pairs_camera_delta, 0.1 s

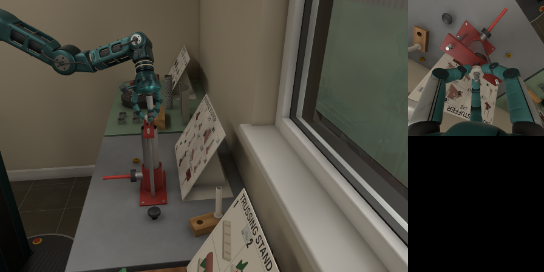R -191 -71 1161, 0 89 45, -31 -43 85, 22, tips 0 -18 152, 18 10 152, -16 9 152. Base. Camera 766, 1 -89 -45

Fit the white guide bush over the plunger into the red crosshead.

position x=-1 y=+12 z=+6 rotation rx=+0.0 ry=+0.0 rz=+0.0 grip=-15 thumb thumb_x=+0 thumb_y=+13 thumb_z=-6 index index_x=-14 index_y=-8 index_z=-7 middle middle_x=+16 middle_y=-10 middle_z=-9 | base forward=+0 left=+0 turn_left=+0.0
